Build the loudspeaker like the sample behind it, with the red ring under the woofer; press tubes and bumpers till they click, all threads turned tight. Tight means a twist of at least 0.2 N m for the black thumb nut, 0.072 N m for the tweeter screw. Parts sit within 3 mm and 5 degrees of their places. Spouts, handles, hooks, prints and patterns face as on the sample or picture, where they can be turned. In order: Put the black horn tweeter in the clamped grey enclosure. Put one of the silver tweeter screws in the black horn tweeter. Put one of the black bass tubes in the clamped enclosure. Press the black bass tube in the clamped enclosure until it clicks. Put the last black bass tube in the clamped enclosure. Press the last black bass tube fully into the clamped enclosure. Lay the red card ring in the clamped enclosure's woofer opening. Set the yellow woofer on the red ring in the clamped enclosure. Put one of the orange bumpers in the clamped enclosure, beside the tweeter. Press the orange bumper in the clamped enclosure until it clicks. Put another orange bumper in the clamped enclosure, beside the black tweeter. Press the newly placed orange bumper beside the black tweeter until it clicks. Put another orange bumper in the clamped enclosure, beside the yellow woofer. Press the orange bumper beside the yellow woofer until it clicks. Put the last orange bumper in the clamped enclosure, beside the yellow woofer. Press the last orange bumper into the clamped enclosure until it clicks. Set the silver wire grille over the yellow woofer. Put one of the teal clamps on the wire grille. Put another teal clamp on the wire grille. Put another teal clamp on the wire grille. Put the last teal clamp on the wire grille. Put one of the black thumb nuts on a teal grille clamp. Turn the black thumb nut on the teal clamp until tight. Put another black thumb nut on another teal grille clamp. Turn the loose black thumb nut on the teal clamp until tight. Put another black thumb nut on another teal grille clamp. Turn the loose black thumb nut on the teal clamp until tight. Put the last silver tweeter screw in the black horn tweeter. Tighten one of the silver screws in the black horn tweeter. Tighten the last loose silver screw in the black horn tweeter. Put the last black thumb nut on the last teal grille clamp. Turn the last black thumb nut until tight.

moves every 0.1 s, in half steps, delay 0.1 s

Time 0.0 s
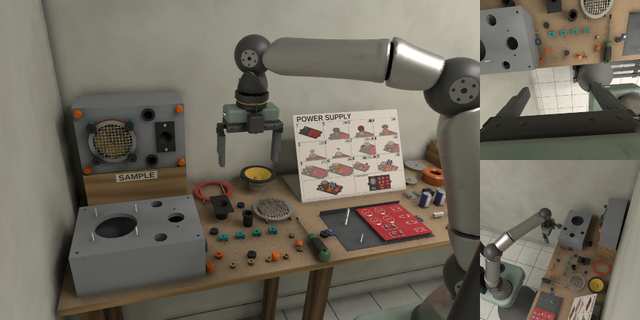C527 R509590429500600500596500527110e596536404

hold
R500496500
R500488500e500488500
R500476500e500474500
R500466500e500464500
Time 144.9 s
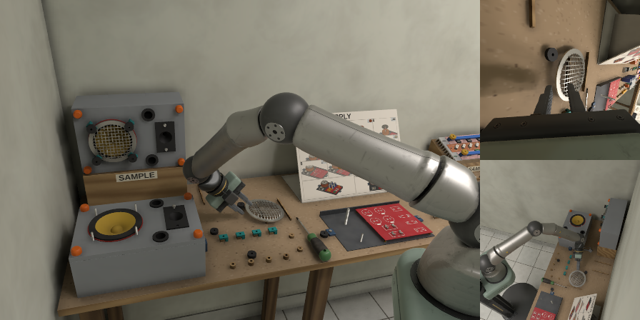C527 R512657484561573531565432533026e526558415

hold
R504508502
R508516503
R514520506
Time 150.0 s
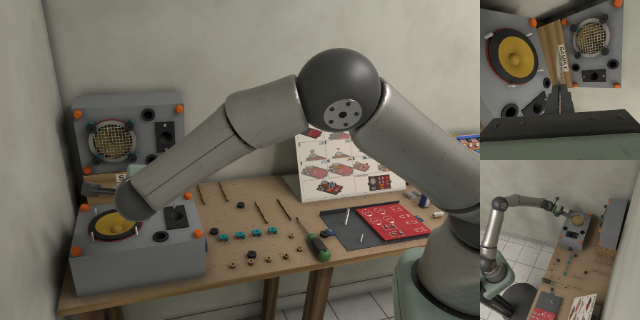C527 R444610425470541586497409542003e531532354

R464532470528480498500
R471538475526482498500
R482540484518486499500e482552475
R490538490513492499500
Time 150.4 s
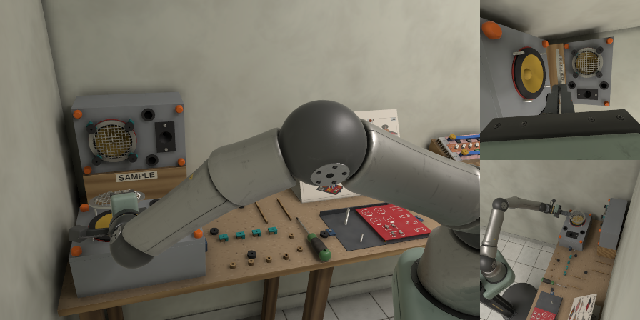C527 R437617418457524587491403523003e526545345

R494532497
R499522499
R501512501
hold
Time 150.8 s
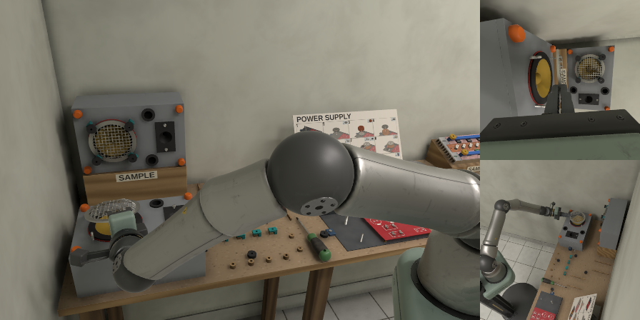C527 R436623418456521587490402519003e525549345

hold
hold
R503506500
R503512500501500501500
R501516501
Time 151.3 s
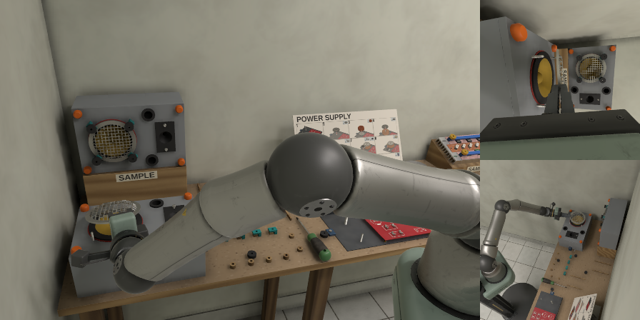C527 R436624418456521587490402519003e524550345

R500516500
R500514500
R500512500500500500511
hold
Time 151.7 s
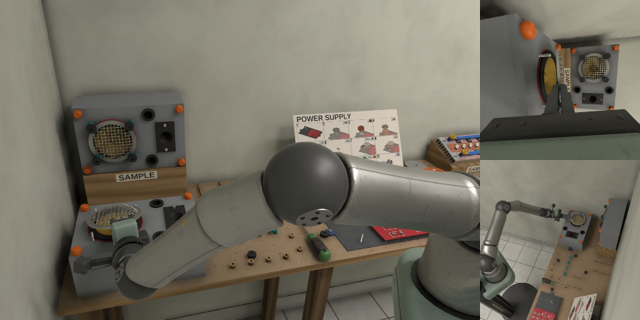C527 R436628418456520587491402518005e523553344

hold
hold
R500502500
R499506499499500499500
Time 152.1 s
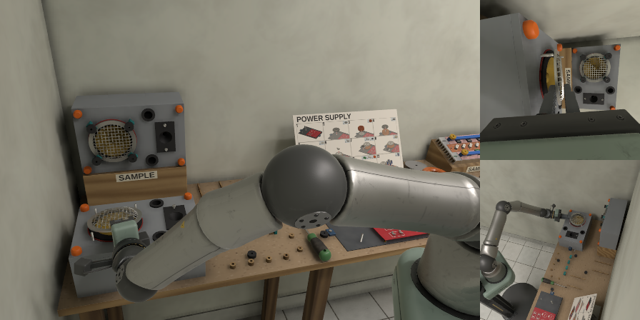C527 R436629418456520587491402518014e523554344

R499510496494500497500
R503510489
R509506483497500500500
R509504483
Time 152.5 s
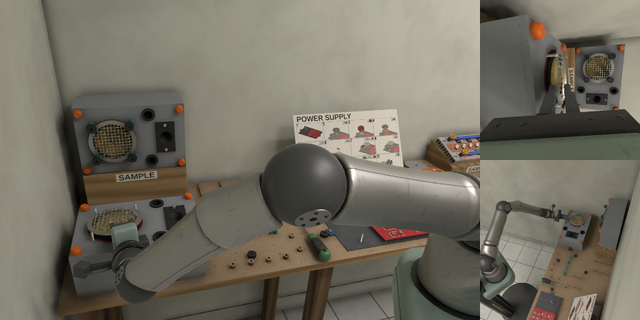C527 R437631416456524587489403521014e524553344

R506500489
R502500493
hold
hold
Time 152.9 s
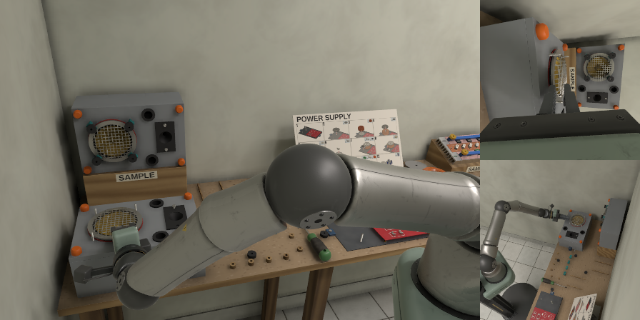C527 R438631414456524587490403521014e524552343

hold
R501486501499500499500
R504472504496500496500
R514462509486502491500
R524462514476506486500
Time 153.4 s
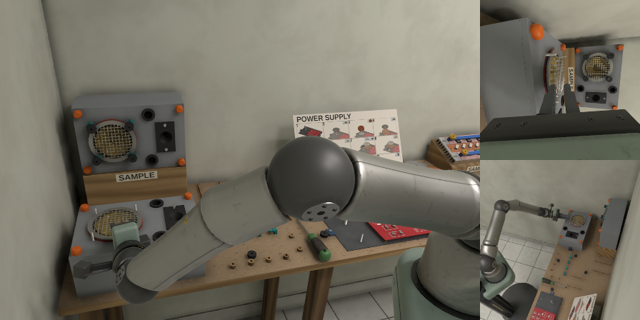C527 R439627415457527586487404524014e526545345

R539466524472510482500
R553474533470510479503
R565482541470508479500
R575488545470508479503
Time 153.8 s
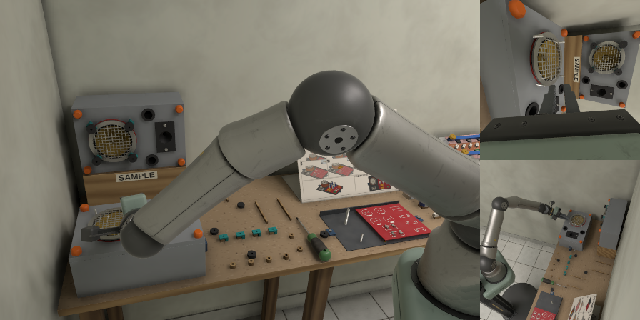C527 R447620419466548581478412543017e531531355

R583498548470510479500
R589506554471512478500
R593512556472512479500
R593518556472510479500
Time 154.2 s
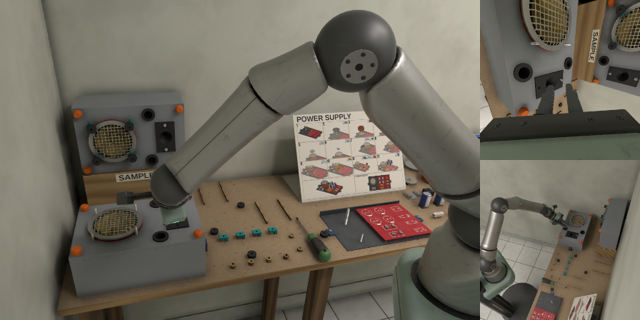C527 R465619430481569569469429563020e540517371

R593524556472510479500
R593530556475512479503
R591536554475512479500
R587540553474510478500
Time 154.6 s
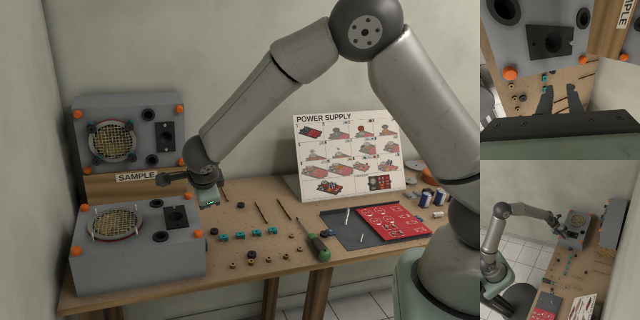C527 R489626444500585553465451580023e547511391

R584548553474510478500
R582554550475512476500
R578558545474512475500
R568562541475512476500
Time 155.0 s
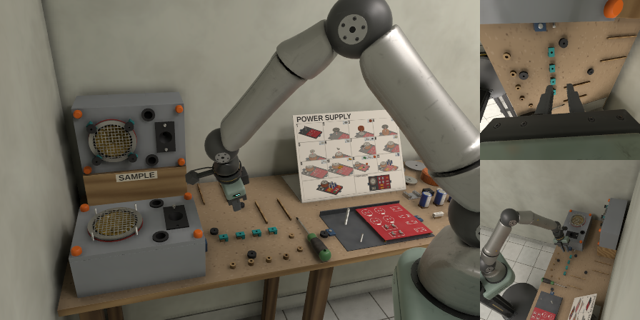C527 R507637455520592534466474590023e548516408

R555564533475512476500
R542566524477512478500
R528562518485508484500
R517552509490504490500
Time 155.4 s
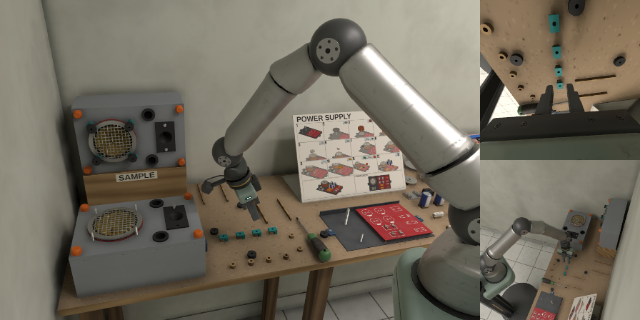C527 R519651462538592514472497596023e545529422

R508538503
R503524503
R500512500
hold
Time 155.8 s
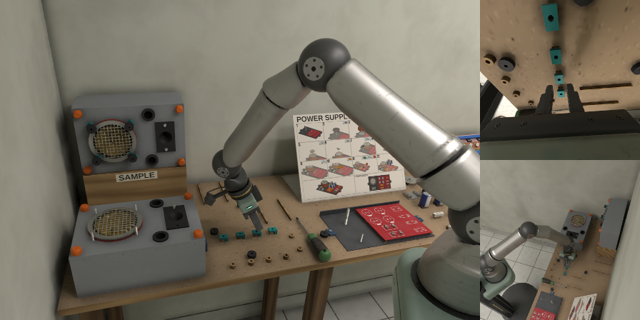C527 R520659462540591511473500596023e543534424

hold
hold
R500510500
R500520500
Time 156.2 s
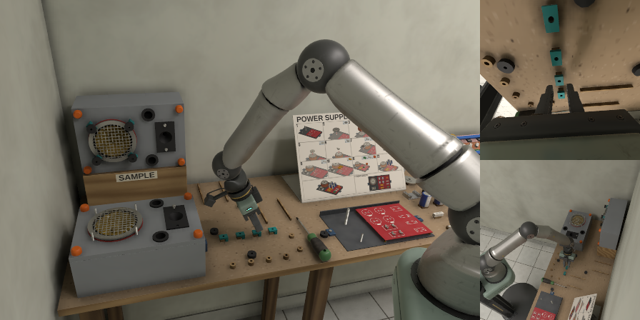C527 R520660462540591511473500596023e542535425

R500520500
R500516500
R500510500
hold
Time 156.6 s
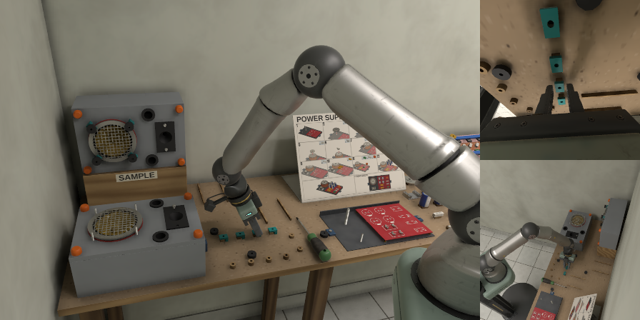C527 R520663462540591511473500596023e541537425

hold
R500498500501500499477
hold
hold
hold
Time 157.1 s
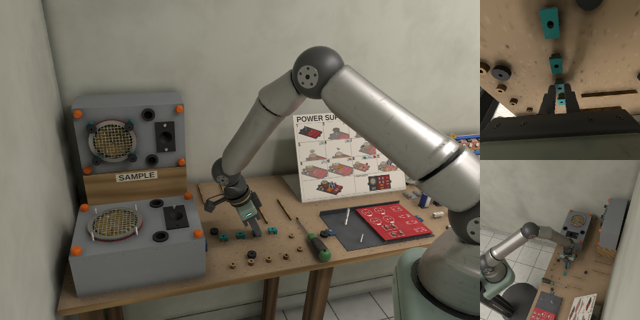C527 R520663463541590512473500596015e541537425

hold
hold
R499486499499498501500
R497470500499496501500
R494460500494488503500
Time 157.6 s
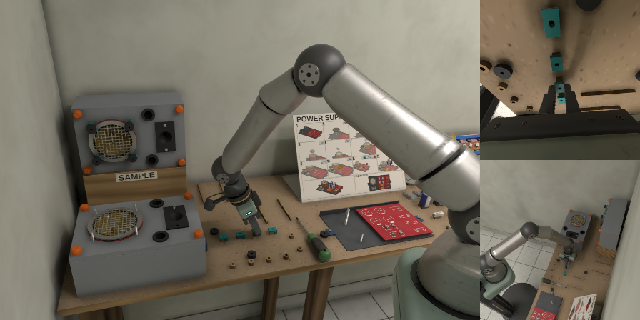C527 R520660462540591512471500596015e542535424

R489458497491478505500
R480456496490470507500
R472456493490468507500
R468458492490466507500
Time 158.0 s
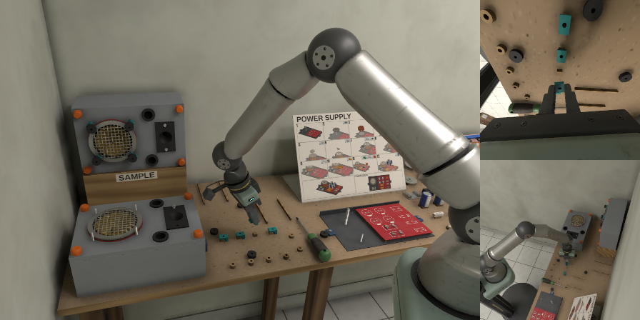C527 R516650461533593513452505587015e548527424

R462458492490466507500
R455458490490466507500
R451460488491466508500
R445462488493466507500
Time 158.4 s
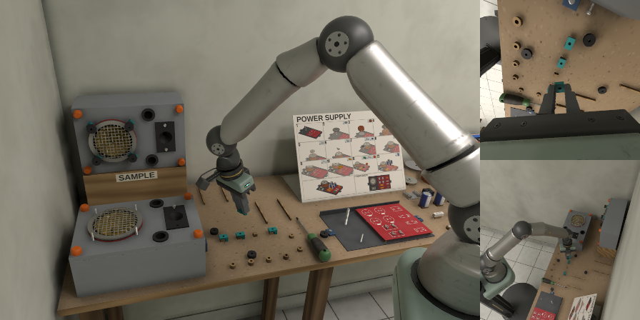C527 R507642460525596514432508573015e551524423

R441464487494466505500
R437466485496466507500
R435464484496464507500
R431466485496464507500
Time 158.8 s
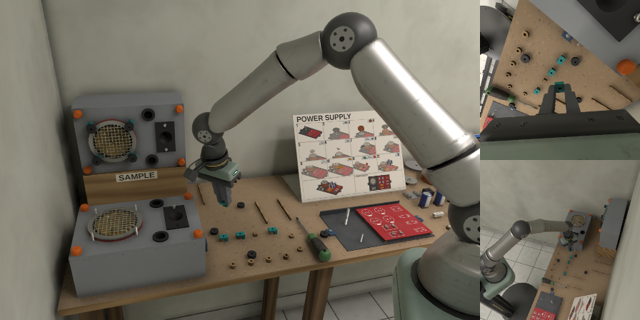C527 R492632456516598515413506549015e552522422

R428470485496466507500
R427472483497464508500
R427472483498464507500
R427474483500466506500
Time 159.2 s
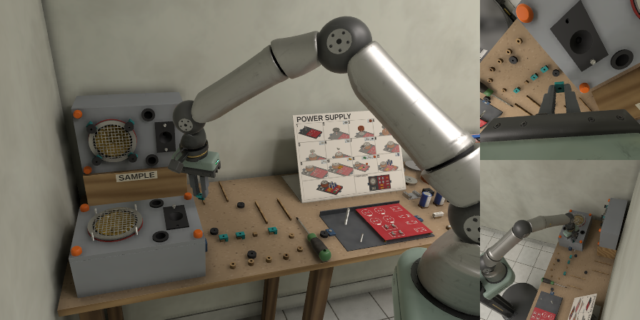C527 R476626452506599516403502523015e549525422

R424478483501466507500
R424480483501464507500e480526502
R426480482501464507500
R424484483504464507500
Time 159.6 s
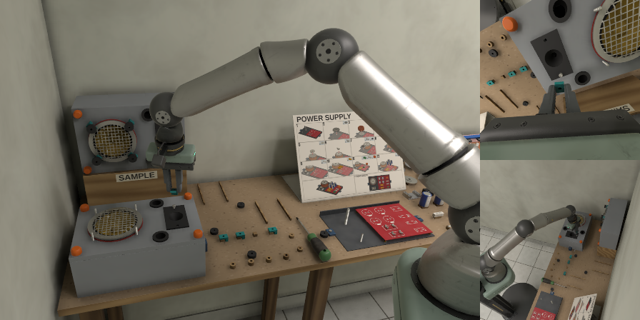C527 R459621449497599517400498495015e543531422

R426486482504464507500
R428488485504466507500
R430490486505466506500
R433494483505464506500
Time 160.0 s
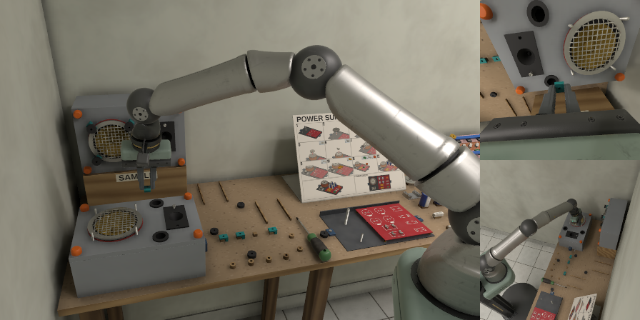C527 R443618445488598518405494468015e536539419

R435496484507464507500
R438498487508466506500
R441502487508466506500
R445506488508466506500
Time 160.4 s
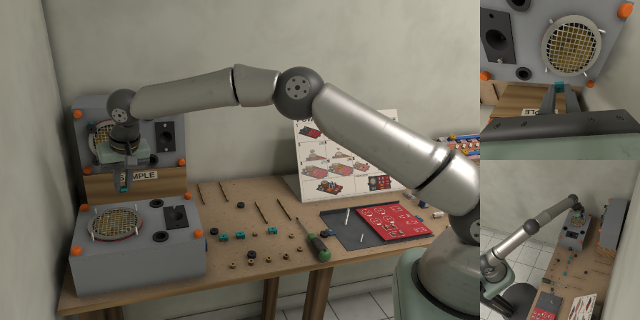C527 R429618442479596519418493443015e530548416

R451508488511466506500
R455512490511466506500
R459514491511466506500
R468518492511468506500
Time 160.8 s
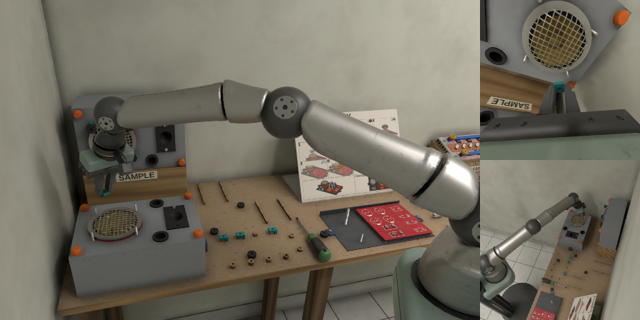C527 R418620440470593520436495423015e525556413

R475520493513470505500
R482524498510478505500
R487528498506486503500
R493526498
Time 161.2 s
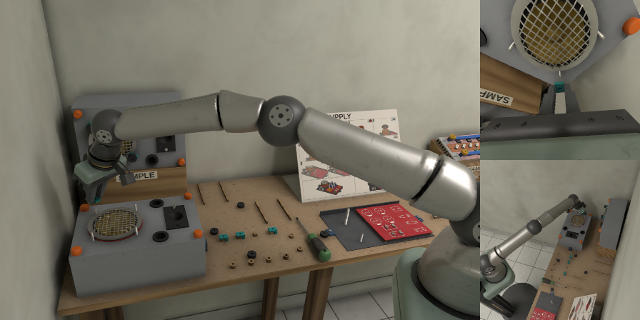C527 R414625439463591520451500413015e524559413

R496520498
R500510500500500500500
hold
hold
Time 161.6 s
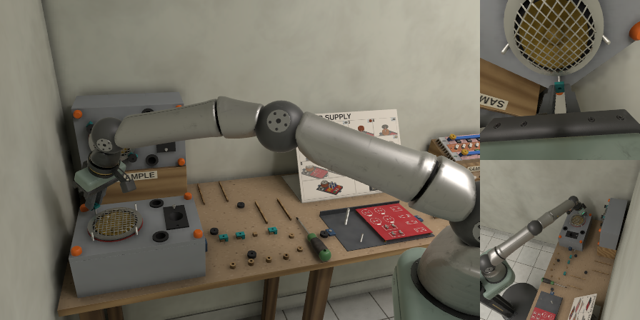C527 R414628439463591520452500413015e524561413

hold
R500502500
R499506501
R499512501500498500500
R499516499
R500518500
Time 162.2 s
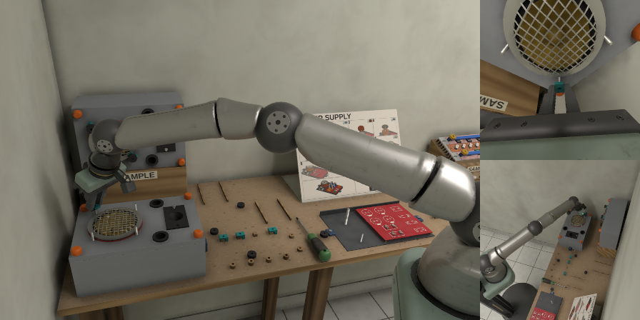C527 R413630439463591520452500412015e523562413

R500518500
R500510500
hold
hold
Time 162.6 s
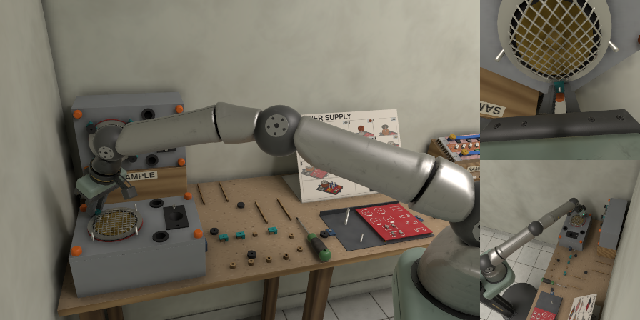C527 R413633439463591520452500412015e523563413

R500500500500500500510
R500500500500500500508
hold
hold
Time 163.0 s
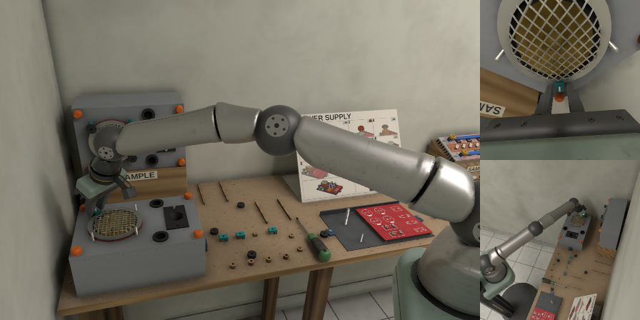C527 R413633439463591520452500412023e523563413

R501492499
R503478500500502500500
R506468503497508500500
R511466503492520497500
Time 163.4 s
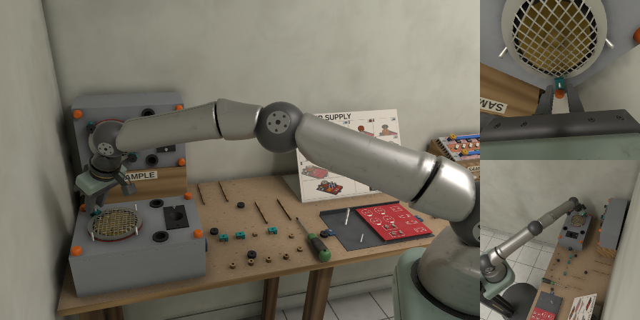C527 R414629439463591520450499413023e524561413

R518466505489528497500
R527468505487532495500
R535472508487534495500
R541476511487534495500
